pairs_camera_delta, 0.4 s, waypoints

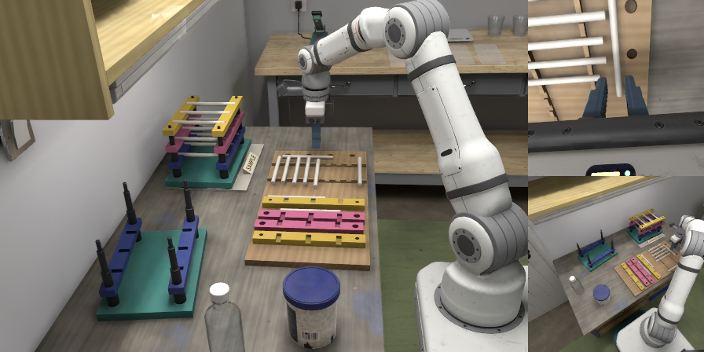R 140 -95 1455, 6 87 49, 14 -49 86, 21. Base. Camera 706, -6 -87 -49

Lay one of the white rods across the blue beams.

position x=+1 y=+36 z=+24 rotation rx=+0.2 ry=+0.4 rz=+0.2 | base forward=+0 left=+0 turn_left=+0.0
